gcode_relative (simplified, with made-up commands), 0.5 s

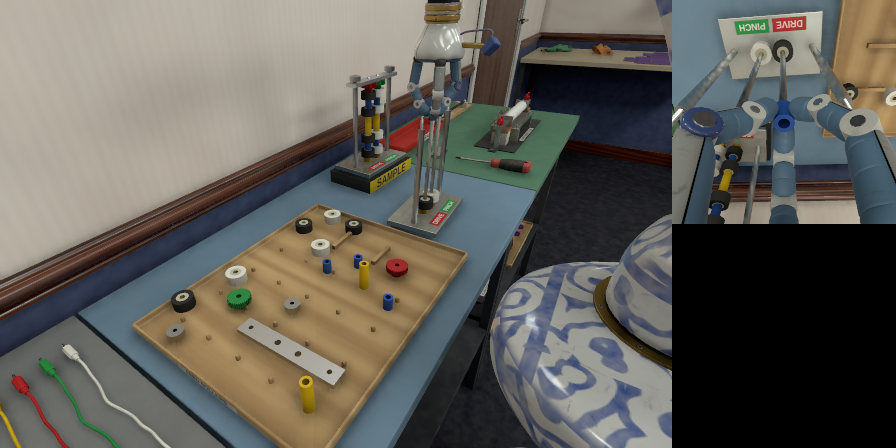R 459 -263 1018, 0 1 -100, 53 85 0, 11, tips 0 -14 146, 12 6 146, -11 6 146. Base. Camera 184 442 1220, 50 -69 -52, -82 -57 -4

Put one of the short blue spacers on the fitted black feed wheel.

G91 G1 X0.4 Y0.2 Z-73.2 A0.0 B0.0 C0.0 S0.0
M100 (index) 0.3 -1.1 0.0
M100 (middle) 0.0 1.1 0.9
